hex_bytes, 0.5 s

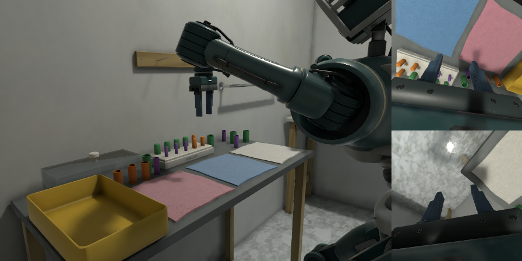R 552 157 1168, 1 100 0, -99 0 -15, 55. L 27 119 913, 0 100 -1, -55 0 -83, 55. Base. Camera 345, 0 20 98, 100 2 0

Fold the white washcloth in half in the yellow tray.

7158CA84D80D7F3C5C80F8C15DA87E8057F2681807800800800
